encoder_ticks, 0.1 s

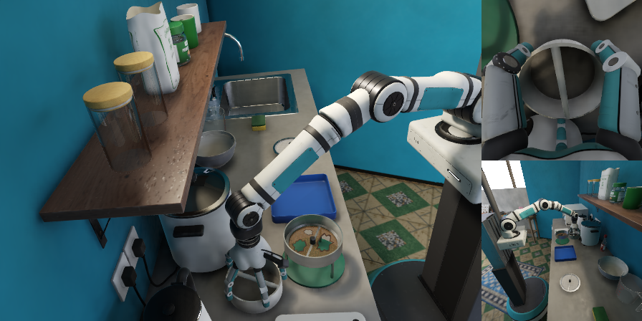R joints -16 65 55 -1 60 24, 759 196 49, 0 -1 -100, 99 -14 0, 145, tips 0 -79 148, 76 -26 147, 48 67 147, -48 65 147, -74 -25 147. Torso joints 806. Camera 798 820 869, -6 -82 -57, -98 16 -12
1865,2787,2670,2042,2727,2326,145,0,-79,148,76,-26,147,48,67,147,-48,65,147,-74,-25,147,806

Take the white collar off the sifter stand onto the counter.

1865,2787,2672,2042,2723,2327,144,0,-78,148,76,-25,147,48,67,147,-48,65,147,-74,-25,147,806
